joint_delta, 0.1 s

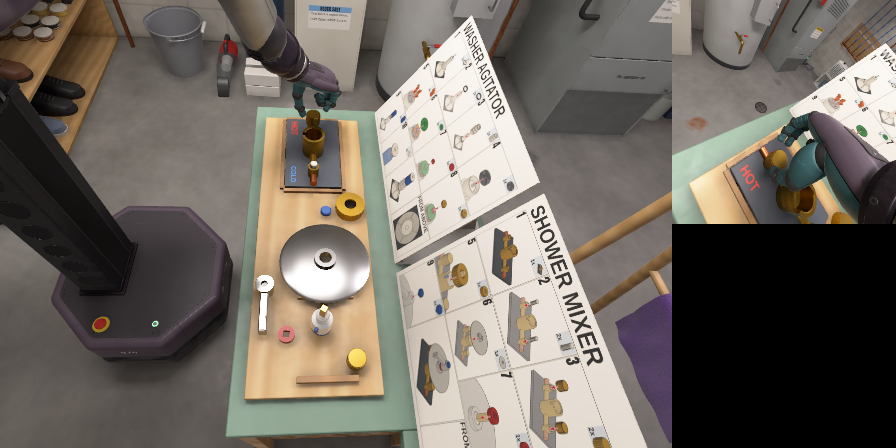R joints 23 81 31 99 4 -23 -57, 536 101 81, 0 0 -100, 87 49 0, 40, tips 15 19 124, 24 74 125, 7 74 125, -10 40 66, -21 39 59. Torso joints 898. Base. Camera 506 -571 668, 10 53 -84, 100 -4 9

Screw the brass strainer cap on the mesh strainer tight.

R601564598386249836330501t500500500m500500500r500500500l500500499 B500500500
